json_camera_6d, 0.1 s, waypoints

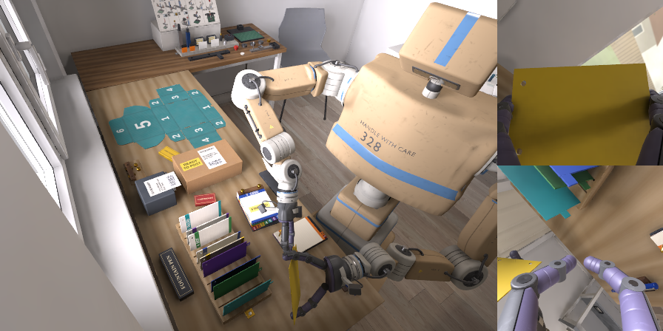R 116 249 849, 3 100 7, 35 -8 93, 8, tips 0 -12 146, 0 12 146. L 99 286 692, -96 19 -22, -14 -96 -24, 126, tips 0 79 142, 0 -81 142. Base. Camera 914, 7 -69 -72
{"right": {"position": [0.116, 0.249, 0.849], "rotation": [-0.938, 0.005, 0.348, 0.346, -0.081, 0.935], "gripper": 0.008, "thumb": [0.000, -0.012, 0.146], "index": [0.000, 0.012, 0.146]}, "left": {"position": [0.099, 0.286, 0.692], "rotation": [0.254, 0.200, -0.946, -0.139, -0.961, -0.241], "gripper": 0.126, "thumb": [0.000, 0.079, 0.142], "index": [0.000, -0.081, 0.142]}, "base": [0.000, 0.000, 0.000]}

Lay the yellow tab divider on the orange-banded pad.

{"right": {"position": [0.100, 0.236, 0.865], "rotation": [-0.995, -0.095, 0.013, 0.034, -0.223, 0.974], "gripper": 0.009, "thumb": [0.000, -0.013, 0.146], "index": [0.000, 0.012, 0.147]}, "left": {"position": [0.099, 0.285, 0.695], "rotation": [0.233, 0.182, -0.955, -0.136, -0.967, -0.217], "gripper": 0.126, "thumb": [0.000, 0.050, 0.150], "index": [0.000, -0.031, 0.150]}, "base": [0.001, 0.000, -0.001]}
